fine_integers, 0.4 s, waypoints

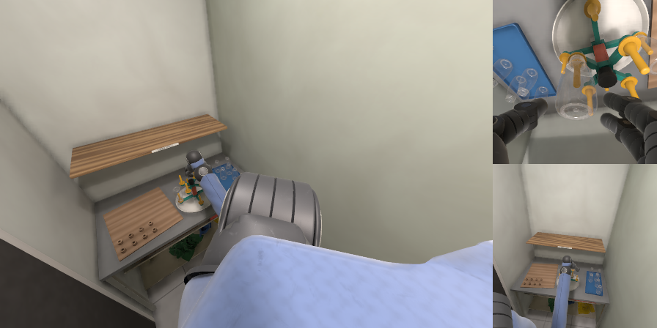R 557 -812 1055, 29 -48 -83, 86 51 1, 74, tips 0 -49 177, 15 47 178, -15 47 178. Base. Head -77 38. Camera 73 -93 1759, 18 -76 -62, -97 -23 0
55676,-81183,105467,12811,22540,-3865,7365,0,-4881,17651,1517,4734,17806,-1517,4733,17824,0,0,0,-13433,6630

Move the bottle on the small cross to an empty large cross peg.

55771,-81149,105480,12816,22529,-3898,6246,0,-4290,17655,1517,4234,17806,-1517,4233,17824,-2,-3,1,-13423,6627
